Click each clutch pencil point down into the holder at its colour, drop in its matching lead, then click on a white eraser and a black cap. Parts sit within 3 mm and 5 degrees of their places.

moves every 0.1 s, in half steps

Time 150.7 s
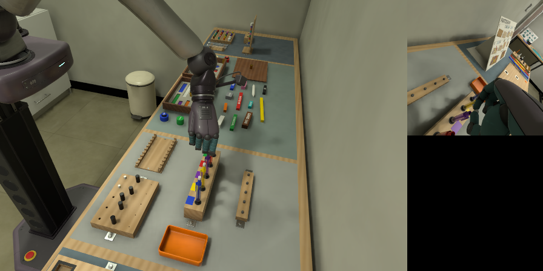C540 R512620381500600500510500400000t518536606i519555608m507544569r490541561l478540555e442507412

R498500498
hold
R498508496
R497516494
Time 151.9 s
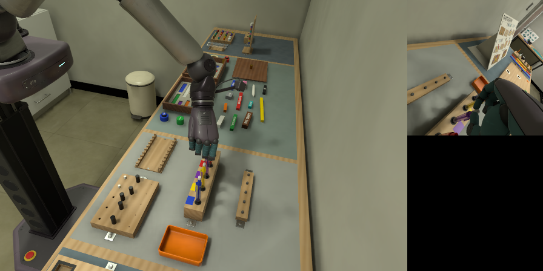C540 R512624381500600500510500400001t518534606i519557607m507544569r490541561l478540555e444510413

Rt500496500
Rt500499500i499504500m500500502r500500502l500500502
Rm500499503r500499503l500499502
R498496500m500499503l501499503
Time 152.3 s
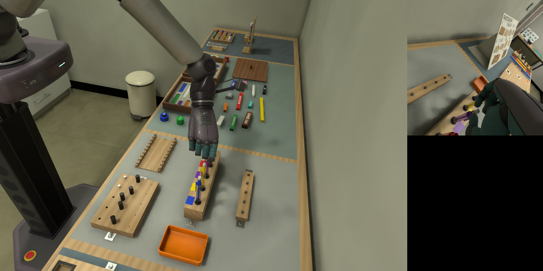C540 R512624381500600499510499400005t518532606i518561607m507543571r490540563l478539557e444510413

R494486499m499500502r500500502
R492476499m499500502r500500502l500500502
R490470499m500500502r500500502l500500501
R492472499
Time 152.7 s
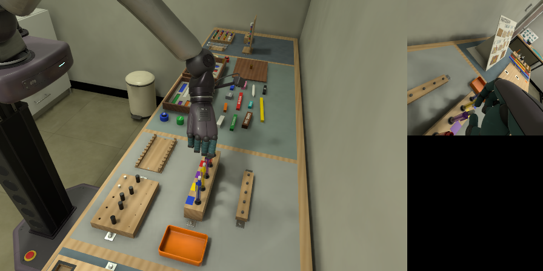C540 R511620381500600499510499400005t518532606i518562608m506543573r490540565l479539559e442507413

R494480499m500501501
hold
hold
Rt500505500i501495500
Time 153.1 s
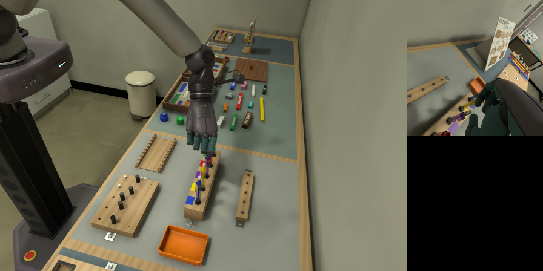C540 R511618381500600499510499400005t518532606i518562608m506544574r490540566l479539559e441506413

hold
hold
Ri500495500
hold
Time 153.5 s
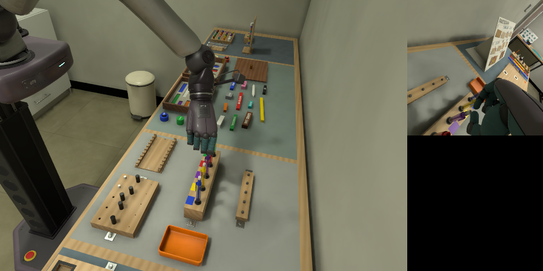C540 R511618381500600499510499400000t518537607i519556608m506544574r490540566l479539559e441506413

Rt499501500i500495500
Rt500502500i501496500
Rt500503500
Rt500504500
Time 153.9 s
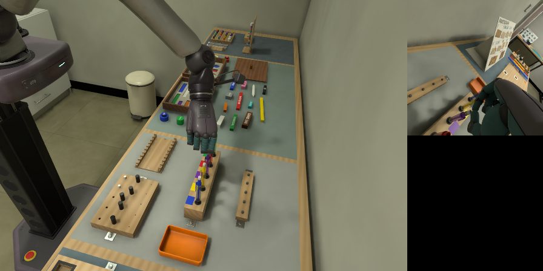C540 R511618381500600499510499400000t518539607i520552608m506544574r490540566l479539559e441506413

Rt500505500
Rt500502498i500497498m500500499r500500499
Rt500502498m500500497r500500497l500501498
Rl501500497
Rm500500497r500500497l501500497
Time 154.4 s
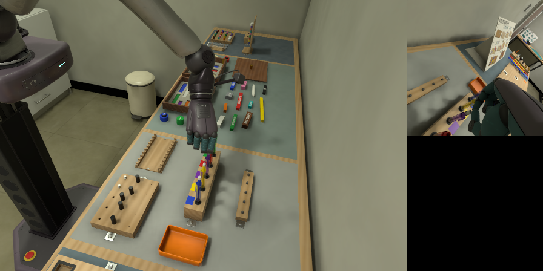C540 R511618381500600499510499400000t517540606i519551608m506544572r490540563l479539558e441506413

Rm500500497r500501498l500501498
hold
Rr500501499
R496498498l500500499
hold
Rt501502499
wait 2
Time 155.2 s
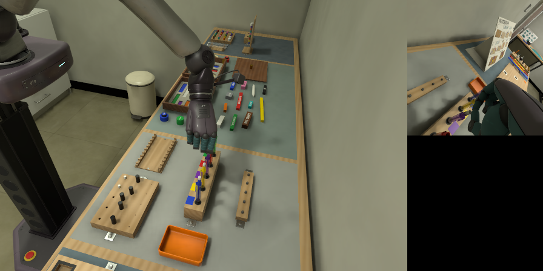C540 R511618381500600499510499400000t518540606i519551608m506544569r490541561l478540555e441506413

R502510502t500501499
R506522503i501498499
R504530502
R502530500
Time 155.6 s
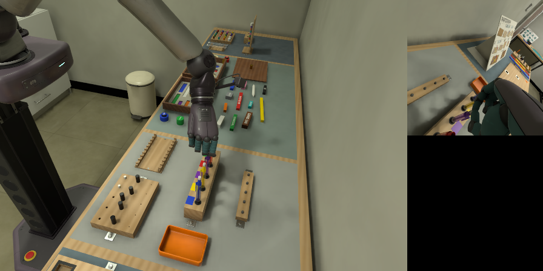C540 R512622381500600499510499400000t517539606i520551607m506544569r490541561l478540555e442508413

R496532500t500504498i500496498
R494536499502500500500t501505498m500500501l501500501
R494536501t501507498i500496500r500500501
Rt501506499i500497502
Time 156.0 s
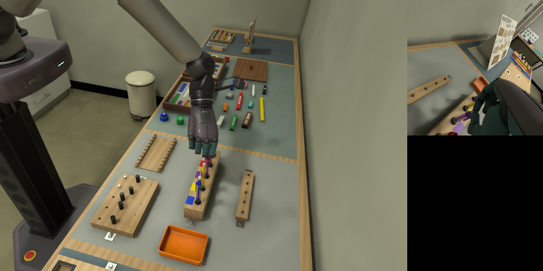C540 R512623381501600499510499401000t517537606i520549603m506544569r491541561l479540556e443509413

hold
hold
R494510501i499499503m500500501r499499501l500500501
R488492503t501501499i499505504m500500502r499500502l500500502
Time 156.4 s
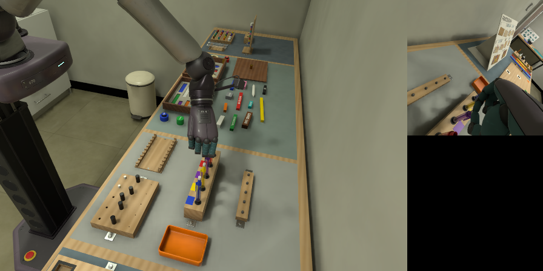C540 R512623381501600500510500401000t517537606i520549604m506543570r490541562l479540556e443509413

R465476508t501496500i498511504m500499503r500499503l500499503e479464510
R434466513t501494500i498513503m500499503r500499503l500499503e464444518
R404468516i498510502m500500502r500500502e455432521
R386484508m500501502r500500501e456438517
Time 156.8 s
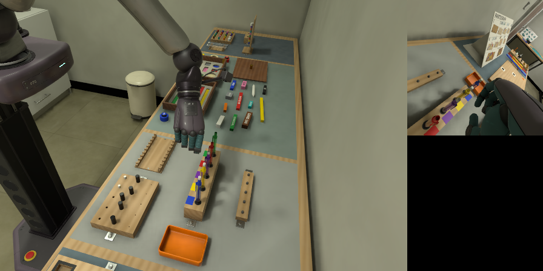C540 R501618383500600500510500401005t518532606i518562608m506543573r490540566l479539559e438501415

R382508495i500501500
R381526481
R382536473
R382536471
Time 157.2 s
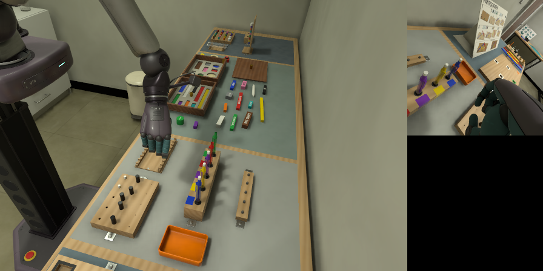C540 R480623380500600500510500401006t518532606i518563608m506544574r490540566l479539560e432494417

R384536471
R385536469
R385540469
R390546472
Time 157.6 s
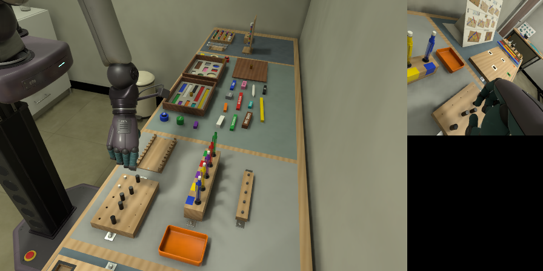C540 R463628376500600500510500401006t518532606i518563608m506544574r490540566l479539560e432493419

R409562482
R435574489
R462574498
R480558500
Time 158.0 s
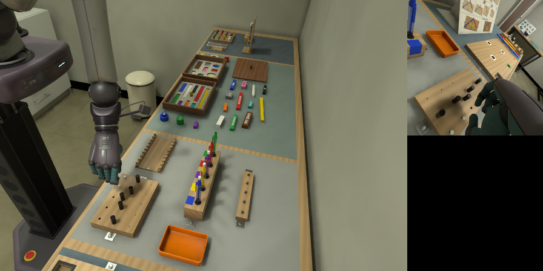C540 R449642374500600500510501401006t518532606i518563608m506544574r490540566l479539560e439502417

R490534501
hold
hold
hold
R498518500
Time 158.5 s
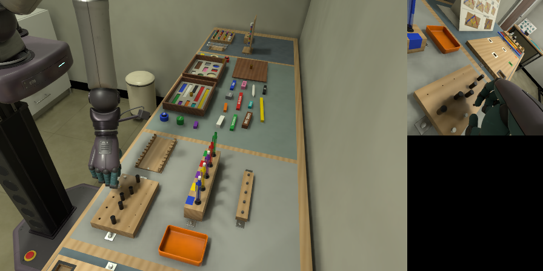C540 R449645374500600500510500401006t518532606i518563608m506544574r490540566l479539560e442506416

R498536500
R498550498
R500548498
R498532500
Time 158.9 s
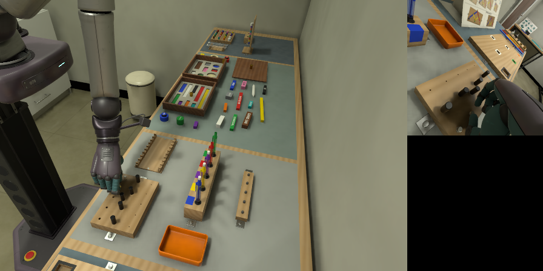C540 R449651374500600500510500401006t518532606i518563608m506544574r490540566l479539560e446513413

hold
R498502500
hold
Rt499505500i500495500
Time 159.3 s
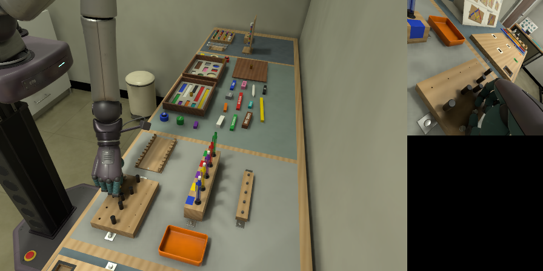C540 R449654374500600500510500400006t518532606i518563607m506544574r490540566l479539560e447515413

hold
Rt500504500
Ri500496500
Rt500496500i500496501
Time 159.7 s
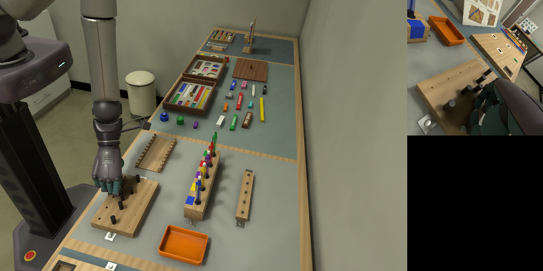C540 R449654374500600500510500400000t518536607i518557608m506544574r490540566l479539560e447515413

Ri500496501
Rt500500499i500499499m500500499r500500499l500500499
Rt500503499i500499499m500500497r500500497l500500498
Rl501500497
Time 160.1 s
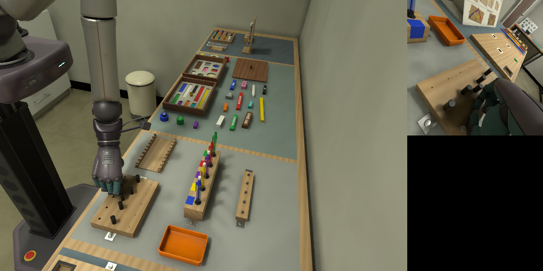C540 R449654374500600500510500400000t517535606i519555607m507544572r490540564l478539558e447515413

Rm500500497r500500497
Rt500502500m500500497r500501498l501501498
Ri500499500r500501498
Rl500501499
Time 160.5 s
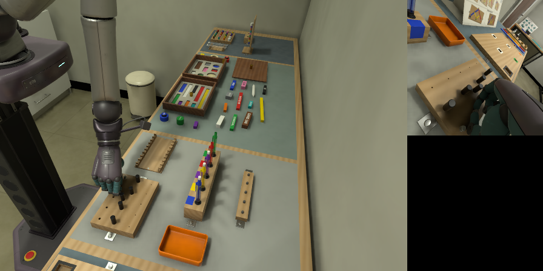C540 R449654374500600500510500400000t517536606i519555607m507544569r490541561l479540556e447515413

Ri500498499m500500499
hold
R498492500
R498480498
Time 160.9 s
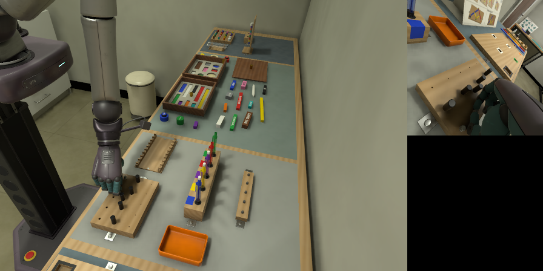C540 R449653374500600500510500400000t517536606i519555607m507544568r490541561l479540555e446515413

R504460496
R510442497
R522422498
R536408502
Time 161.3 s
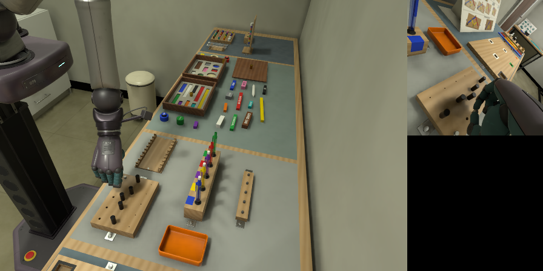C540 R451643373500600500510500400000t517536606i519555607m507544568r490541561l479540555e442507417

R561408513
R582422527
R596440541
R603450548
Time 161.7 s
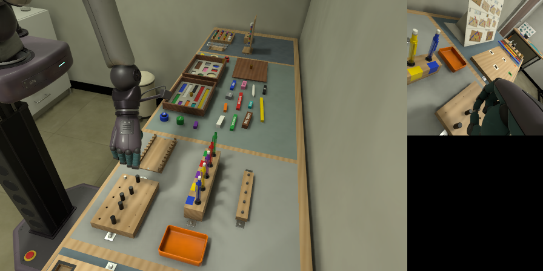C540 R466629378500600500510500401000t517536606i519555607m507544568r490541561l479540555e435496422

R605456550
R605458552
R605458552
R605458552
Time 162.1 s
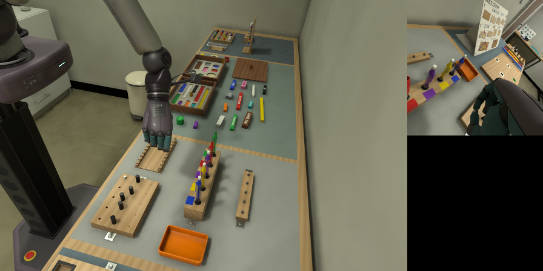C540 R483623386500600500510500400000t517536606i519555607m507544568r490541561l479540555e433494421

R607460550
R608466544
R608484526e536546504
R600504507
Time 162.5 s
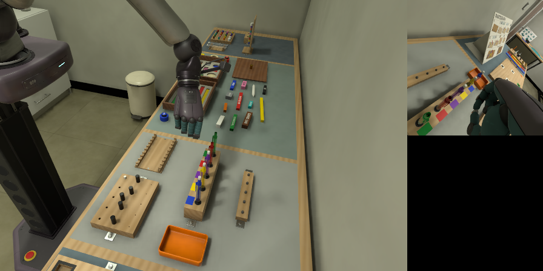C540 R502617394500600500510500400000t517536606i519555607m507544568r490541561l479540555e437499421

R581516493t501502499
R560518488
R531510489
hold
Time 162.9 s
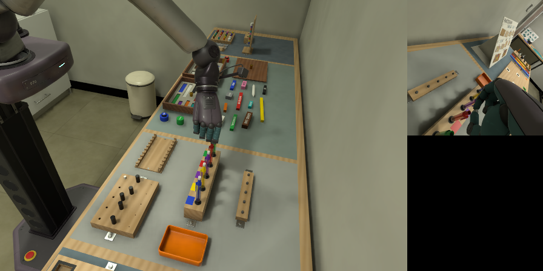C540 R515620393500600500510500400000t518536606i519555607m507544568r490541561l479540555e443508420

hold
R496500498
hold
hold
hold
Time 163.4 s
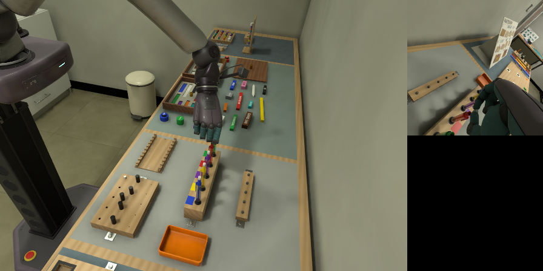C540 R515620393500600500510500400000t518536606i519555607m507544568r490541561l479540555e444508419

R498508498
R498516496
R498520496
R498516498
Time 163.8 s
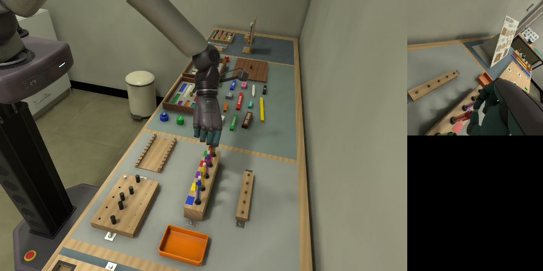C540 R515622392500600500510500400000t518536606i519555607m507544568r490541561l479540555e445510419

hold
R498504500i500499500
Rt500501500
Rt500499500i500501500
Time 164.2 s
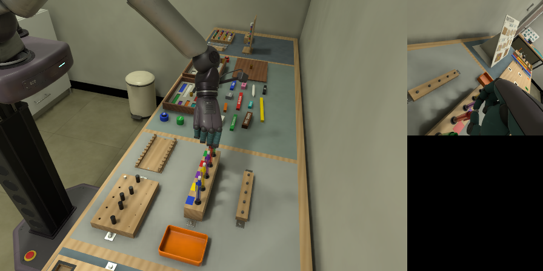C540 R515623392500600500510500400000t518536606i519555607m507544568r490541561l479540555e445511419

Rt500496500i500503500
Rt500495501i499504500
Rt500497500
R496496498t500500501i499503500m500500502r500500502l500500501
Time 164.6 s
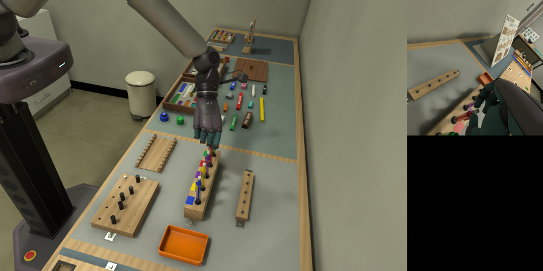C540 R515624392500600500510500400004t518532606i518559607m507544568r490541561l479540555e445511419

R494488499r500499503l500500502
R492476499i500502500m500500502
R490470499m500500502r500500502l500500502
R490470499m500500502r500500502
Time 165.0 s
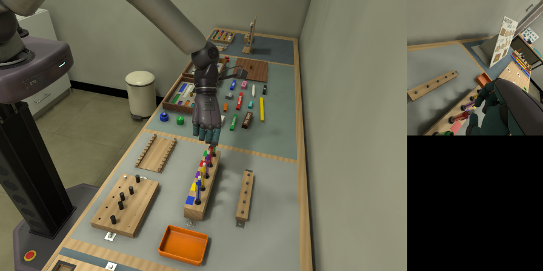C540 R515621392500600500510500400004t518533607i518561607m507544571r490540564l478540557e444509419

R494480499m500500503
R496490500l500499501
hold
Rt500505500i500496501l501499501
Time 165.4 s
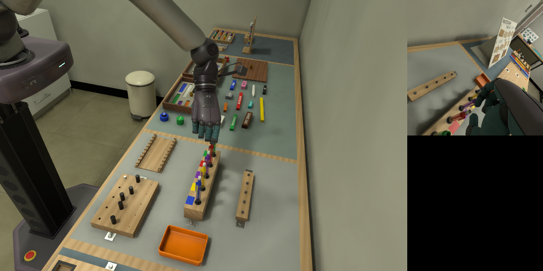C540 R514618392500600500510500400004t518533607i518561607m507544573r490540566l478539559e443507419

hold
Ri500495500
Ri501494500
Ri501495500
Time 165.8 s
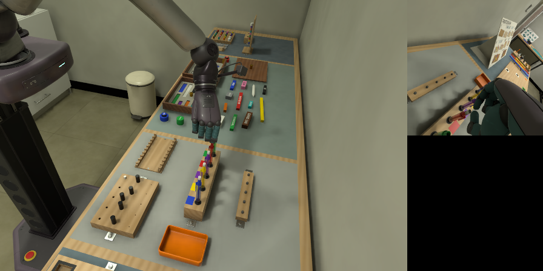C540 R514618392500600500510500400000t518538607i519555608m507544574r490540566l479539559e443507419

Rt500501500i501495500m499500501
Rt500502499i500497499
Rt500504500
Rt500504500
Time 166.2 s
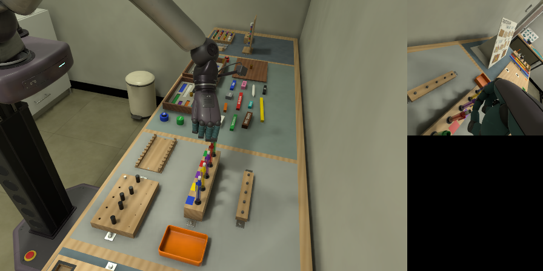C540 R514618392500600500510500400000t517540607i519552608m506543574r490540566l479539559e443507419

Rt500500499
Rt501501498i501496498m500500498r500500499l500500499
Rm500500497r500500497l500500498
Rt500502499m500500497l500500497
Rm500500497r500500497
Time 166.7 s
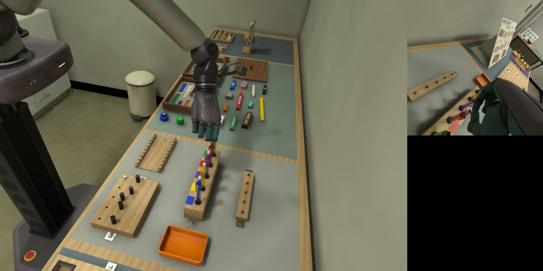C540 R514618392500600500510500400000t518539606i520551608m506544572r490540563l479539557e443507419

R498500500i500498499m500500497r500501498l500501498
R502510500
R504520500r499501499
R504528500l500500499
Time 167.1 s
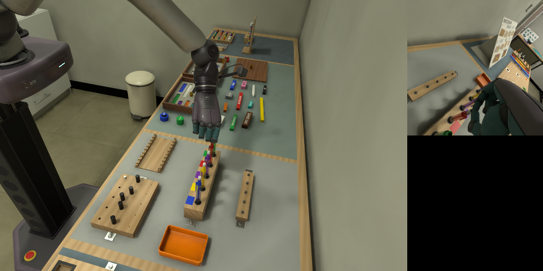C540 R515620393500600500510500400000t517539606i519551608m506544569r490541561l479540556e443508419

R500530500
R496532500r500500499
R494536499t501504499i501497499r501500500l501500501
R494536499m500500501r500500501e513522507
